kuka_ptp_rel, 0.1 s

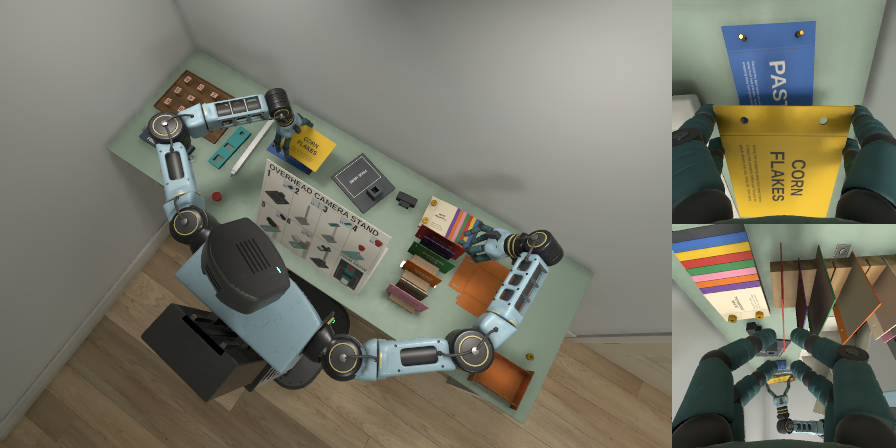R joints 91 53 -89 57 -55 95 1, 539 -322 945, -11 57 -81, -99 -10 6, 12, tips 19 -15 130, 19 14 131, -19 14 131, -19 -14 131. L joints 95 65 -103 98 -93 75 35, 510 336 858, 13 -1 -99, 99 4 13, 112, tips 19 68 130, 19 -68 129, -19 -68 129, -19 68 129. Torso joints 629. Base. Camera 96 -219 2009, 22 20 -95, 64 -77 -2

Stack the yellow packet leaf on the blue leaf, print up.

R: PTP_REL {A1 0.08, A2 -0.02, A3 -0.33, A4 -0.14, A5 0.18, A6 -0.10, A7 -0.23}
R: GRIP(12.5)
L: PTP_REL {A1 -1.66, A2 -1.03, A3 -0.54, A4 -3.17, A5 0.17, A6 -0.49, A7 -1.37}
L: GRIP(104.9)
